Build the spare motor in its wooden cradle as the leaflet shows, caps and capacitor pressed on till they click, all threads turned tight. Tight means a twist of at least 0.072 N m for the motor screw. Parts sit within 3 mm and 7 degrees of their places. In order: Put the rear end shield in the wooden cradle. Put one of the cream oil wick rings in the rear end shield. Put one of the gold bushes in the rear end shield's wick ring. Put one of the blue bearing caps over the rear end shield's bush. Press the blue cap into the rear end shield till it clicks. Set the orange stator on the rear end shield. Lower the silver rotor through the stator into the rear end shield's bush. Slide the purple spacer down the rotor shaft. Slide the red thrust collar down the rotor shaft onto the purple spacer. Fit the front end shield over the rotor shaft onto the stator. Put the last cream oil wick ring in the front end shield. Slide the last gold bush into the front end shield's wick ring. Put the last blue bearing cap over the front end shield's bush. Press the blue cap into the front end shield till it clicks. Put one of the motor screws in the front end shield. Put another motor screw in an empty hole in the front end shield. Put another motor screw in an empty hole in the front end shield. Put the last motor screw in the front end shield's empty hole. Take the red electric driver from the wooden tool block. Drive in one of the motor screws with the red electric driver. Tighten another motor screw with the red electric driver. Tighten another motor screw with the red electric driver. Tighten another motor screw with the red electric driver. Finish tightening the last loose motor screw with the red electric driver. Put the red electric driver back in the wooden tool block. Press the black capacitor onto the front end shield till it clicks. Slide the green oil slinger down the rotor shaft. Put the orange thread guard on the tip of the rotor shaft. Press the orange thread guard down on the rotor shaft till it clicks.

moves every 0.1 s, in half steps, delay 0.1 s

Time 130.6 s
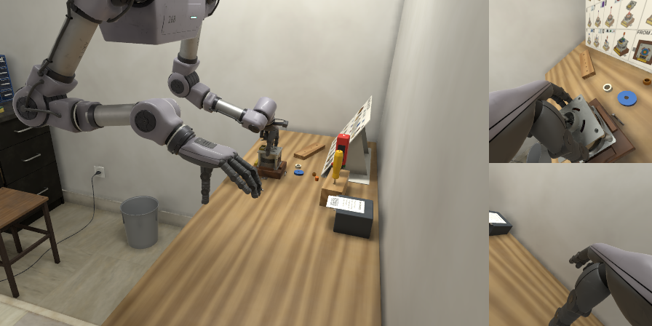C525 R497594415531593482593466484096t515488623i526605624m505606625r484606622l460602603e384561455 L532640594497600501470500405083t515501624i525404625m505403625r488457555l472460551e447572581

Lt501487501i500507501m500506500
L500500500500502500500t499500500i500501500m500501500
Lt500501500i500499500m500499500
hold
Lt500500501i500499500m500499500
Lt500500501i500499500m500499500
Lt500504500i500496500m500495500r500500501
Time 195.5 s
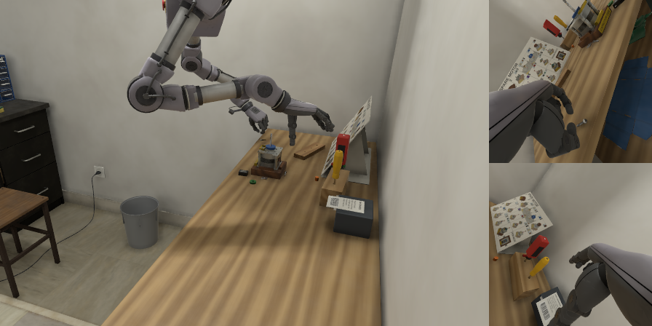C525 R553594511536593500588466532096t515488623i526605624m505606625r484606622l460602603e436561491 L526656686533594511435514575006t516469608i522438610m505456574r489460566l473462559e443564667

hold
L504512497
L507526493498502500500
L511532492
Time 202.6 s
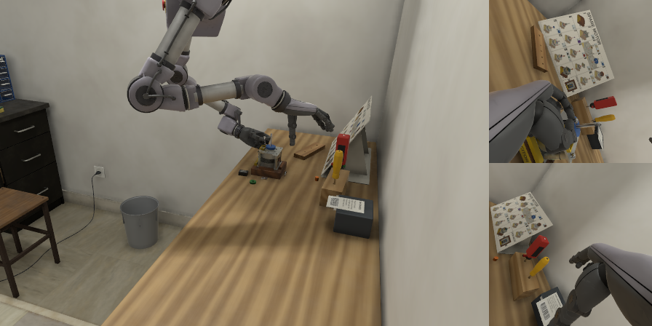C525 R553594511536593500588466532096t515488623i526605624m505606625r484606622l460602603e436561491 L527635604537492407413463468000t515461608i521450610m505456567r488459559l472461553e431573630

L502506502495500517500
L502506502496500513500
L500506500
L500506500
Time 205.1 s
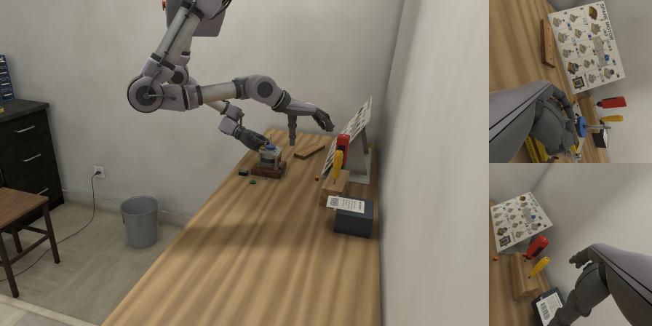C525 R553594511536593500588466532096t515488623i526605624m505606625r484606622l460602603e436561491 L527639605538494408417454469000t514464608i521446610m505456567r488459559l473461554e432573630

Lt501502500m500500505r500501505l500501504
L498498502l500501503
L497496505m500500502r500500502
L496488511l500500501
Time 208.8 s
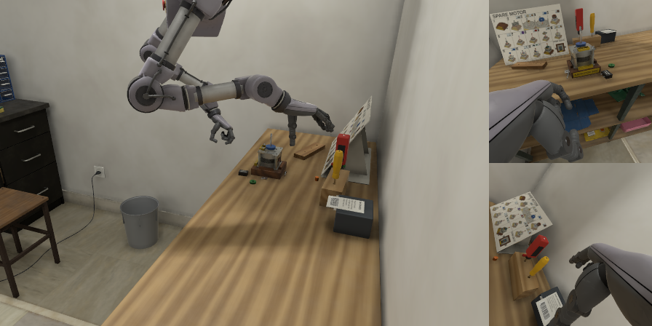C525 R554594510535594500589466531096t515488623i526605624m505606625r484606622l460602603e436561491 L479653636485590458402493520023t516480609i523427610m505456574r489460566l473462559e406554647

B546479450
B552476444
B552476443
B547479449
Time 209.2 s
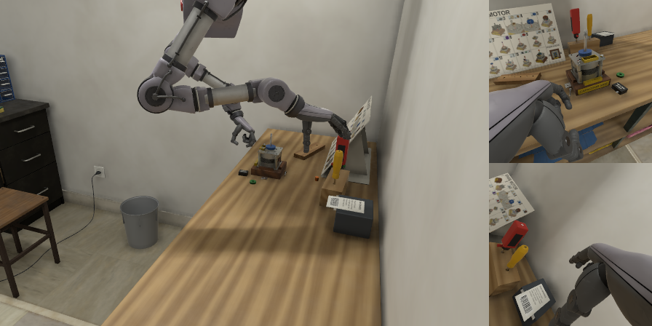C525 R564594494535593495592466520096t515488623i526605624m505606625r484606622l460602603e445561490 L507653629480590460406494532023t516480609i523427610m505456574r489460566l473462559e435554649

B538483459
B523490475
hold
hold
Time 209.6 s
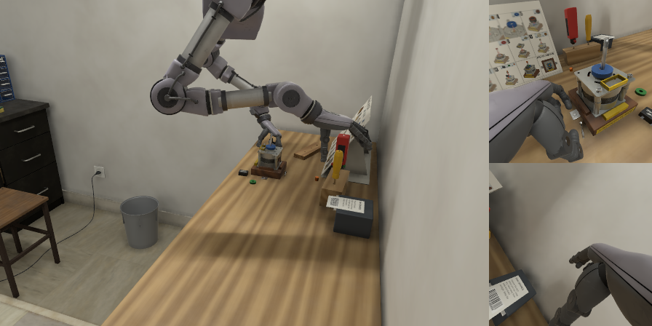C525 R573594478535593491594466509096t515488623i526605624m505606625r484606622l460602603e453561488 L532653618476590463410493543023t516480609i523427610m505456574r489460566l473462559e462554647

hold
hold
hold
L500500500502500499500
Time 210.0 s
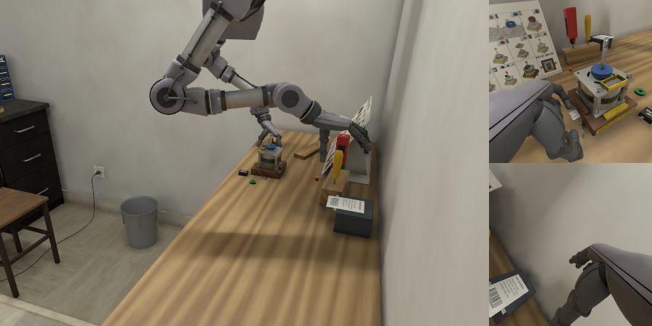C525 R572594478534593491594466509096t515488623i526605624m505606625r484606622l460602603e453561488 L531653619476590463410493543023t516480609i523427610m505456574r489460566l473462559e462554647

hold
hold
hold
L498512501
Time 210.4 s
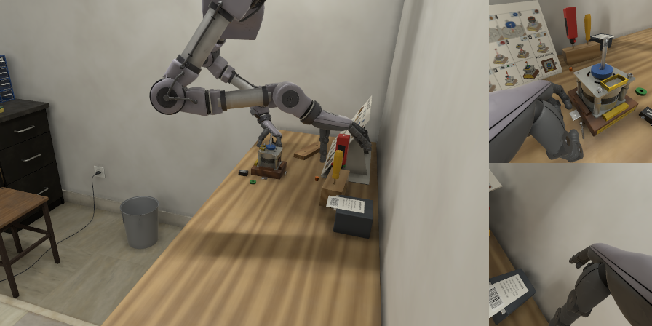C525 R572594478534593491594466509096t515488623i526605624m505606625r484606622l460602603e453561488 L531653619476590464410493543023t516480609i523427610m505456574r489460566l473462559e462554647

L497522499
L497526499
L498520501
hold
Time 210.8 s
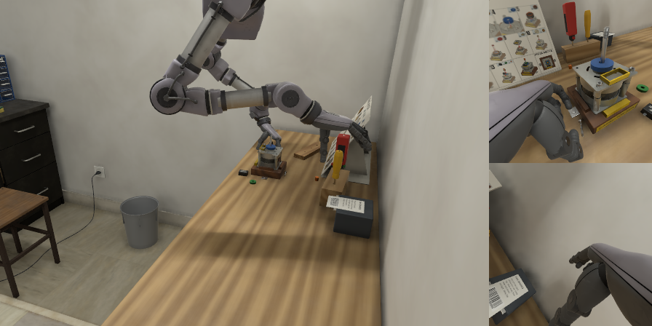C525 R572594478534593491594466509096t515488623i526605624m505606625r484606622l460602603e453561488 L530658619476590464410493543023t516480609i523427610m505456574r489460566l473462559e464557645

L500504500
hold
hold
L496510497496500497500t500499500
L493520495495500494500i500501500
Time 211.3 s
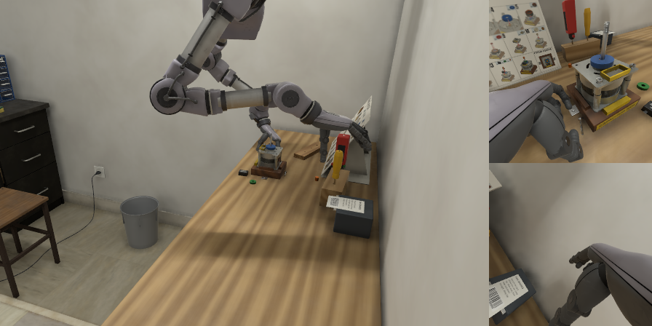C525 R572594478534593491594466509096t515488623i526605624m505606625r484606622l460602603e453561488 L530659619476590463410494543023t516480609i523427610m505456574r489460566l473462559e464557644

L491526491496500493500
L492524488497500495500
L493522490
L496518493499502498500
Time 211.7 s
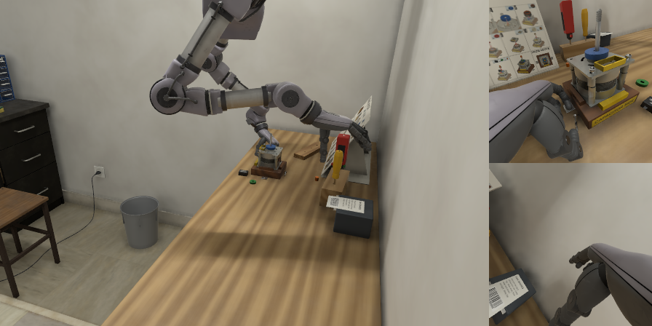C525 R572594478534593491594466509096t515488623i526605624m505606625r484606622l460602603e453561488 L529664616480590461410499543022t516479609i523428610m505456574r489460566l473462559e466559642

L496514495
L497510495
hold
L500502500
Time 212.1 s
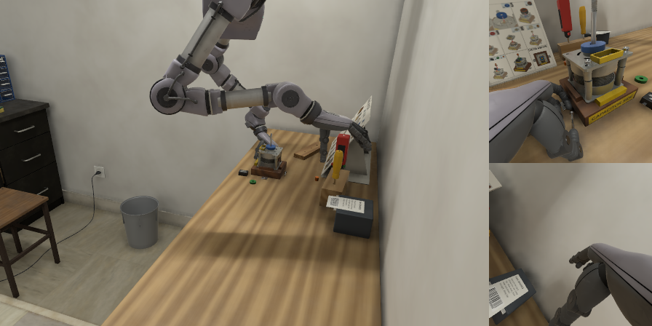C525 R572594478534593491594466509096t515488623i526605624m505606625r484606622l460602603e453561488 L528666616480590461410499544022t516479608i523428610m505456574r489460566l473462559e467561641

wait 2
L500502500502500504500t500497500i500504500
L500502500505500506500t500496500i500505500
L500502500505500506500i500505500
Lt500497500i500504500
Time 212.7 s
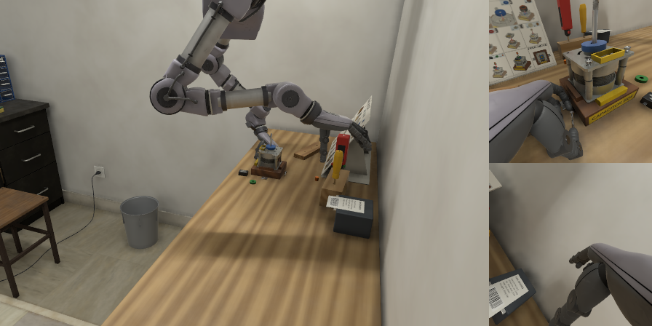C525 R572594478534593491594466509096t515488623i526605624m505606625r484606622l460602603e453561488 L528666616478590462410497544018t516477608i523431610m505456574r489460566l473462559e467561640

hold
Lt500502499i500502499
Lt500500499i500503498m500500498r500500498l500500498
Lt500499499m500500497r500500497
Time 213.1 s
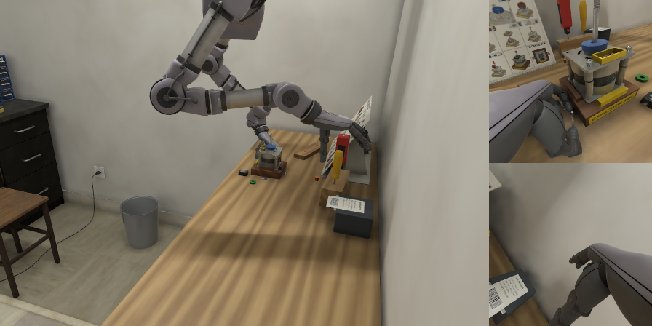C525 R572594478534593491594466509096t515488623i526605624m505606625r484606622l460602603e453561488 L528666616477590463410495544016t516476609i523433610m505456574r489460566l473462559e466561640

Lt500497499i500503499m500500497l500500497
Lt500497499i500503500m500500497r500500497
Lm500500497r500500497l500500498
Lm500500497l500499498
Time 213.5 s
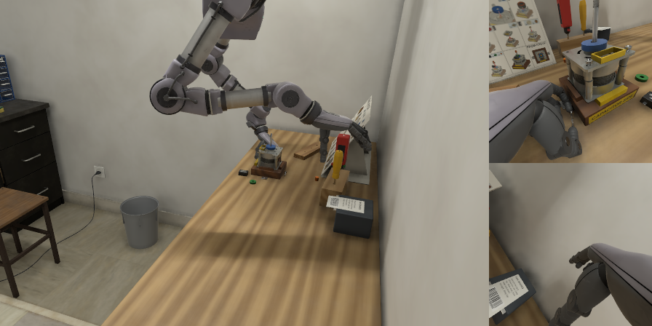C525 R572594478534593491594466509096t515488623i526605624m505606625r484606622l460602603e453561488 L528666616477590463410495544016t516476608i523434609m505456570r489460562l473462556e466561640

Lm500500497r500499498
L495500504
L494498510
L493496512500506500500l500499499
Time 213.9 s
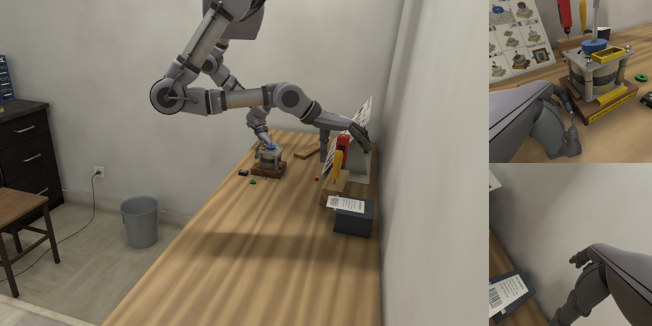C525 R572594478534593491594466509096t515488623i526605624m505606625r484606622l460602603e453561488 L528666616477590463410495544015t516475608i523434609m505456567r488459560l473461554e466561640

L494496514500512500500t500499499i500503499m500500501
L496498515500518500500
L499498516500524500500r500500501l500501501
L503498519500530500500
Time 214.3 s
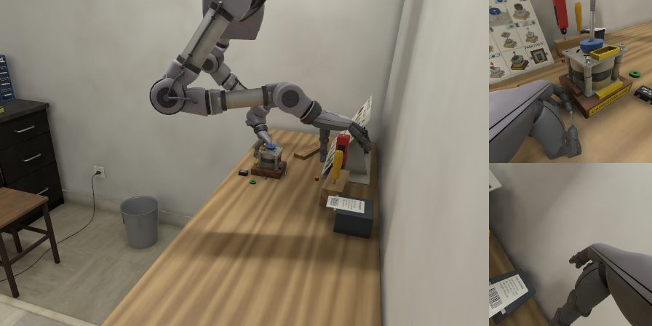C525 R572594478534593491594466509096t515488623i526605624m505606625r484606622l460602603e453561488 L526666619474590466415495552015t515475608i523434609m505456567r488459560l472461554e468560644

L503498521500532500500
L503500521500534500500
L505500520500534500500
L506500517500534500500
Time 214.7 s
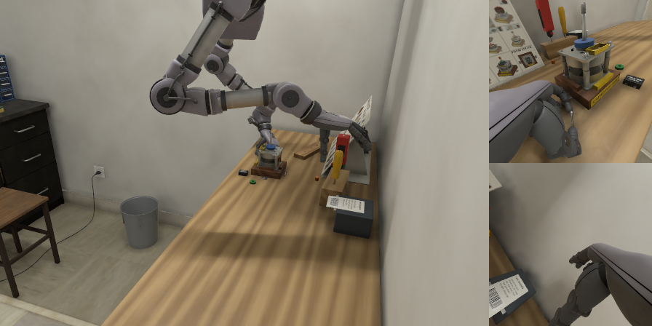C525 R572594478534593491594466509096t515488623i526605624m505606625r484606622l460602603e453561488 L526665623468590472427495568015t515475608i523434609m505456567r488459560l473462555e473562646

L504500518501532502500
L503500516501528502500
L505500515500526500500
L503500512500522500500
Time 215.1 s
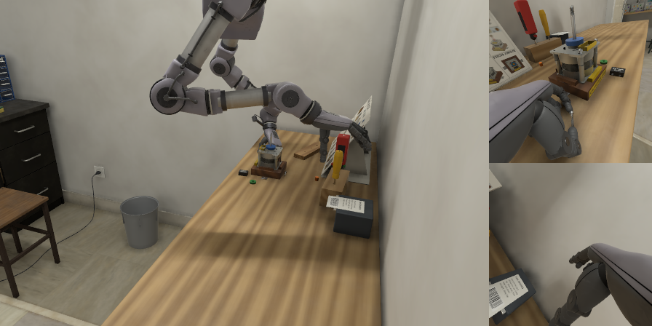C525 R572594478534593491594466509096t515488623i526605624m505606625r484606622l460602603e453561488 L527665627462590480444495583015t515475608i523434609m505456567r488459560l473462555e479564646

L503498510498520501500
L502500508500516500500
L503502510500512500500
L501504506501508502500
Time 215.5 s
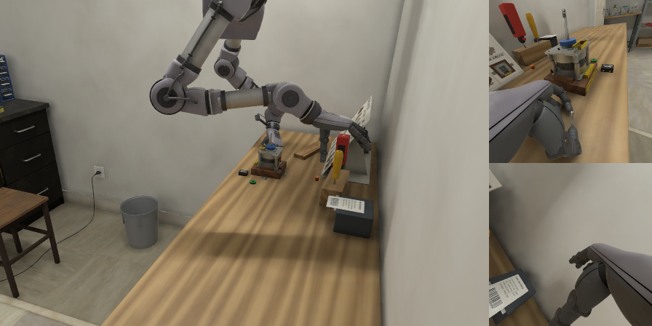C525 R572594478534593491594466509096t515488623i526605624m505606625r484606622l460602603e453561488 L528665630459590486457495590015t515475608i523434609m505456567r488459560l473462555e484566646

L500506504
hold
L500502500
hold
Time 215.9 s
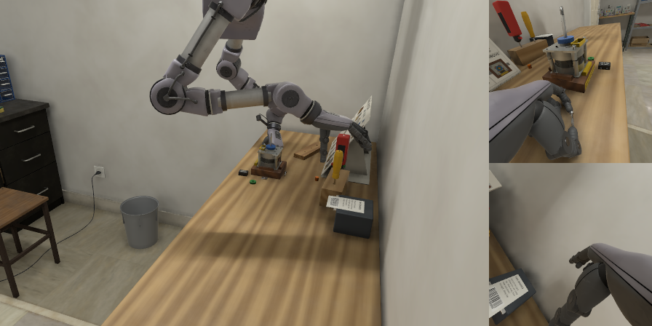C525 R572594478534593491594466509096t515488623i526605624m505606625r484606622l460602603e453561488 L528666631458590487460495591015t515475608i523434609m505456567r488459560l473462555e485566646

hold
L500500500499500498500t501499500i500501500
L500500500499502498500t500500501i500501500
Lt500501500i500499500
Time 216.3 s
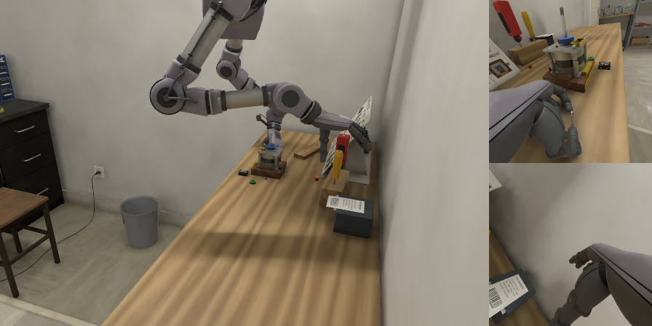C525 R572594478534593491594466509096t515488623i526605624m505606625r484606622l460602603e453561488 L528666631459590486460495591016t516476608i523434610m505456567r488459560l473462555e485566646

hold
Lt500502500i500498500
Lt500502500
Lt500505500i501494500m500500502r500501502l500500501
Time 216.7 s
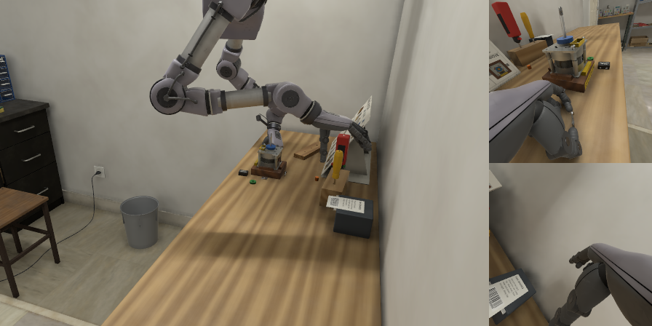C525 R572594478534593491594466509096t515488623i526605624m505606625r484606622l460602603e453561488 L528666631459590487460495592018t516477609i523432610m505456567r488459560l473462555e485566646

Lt500504500m500500503l500500502
Lt500501500m500500504r500501503l500501503
Li500499500m500500504r500500503l500501503
L500496500t500497500i500502500m500500504r500500503l500501503
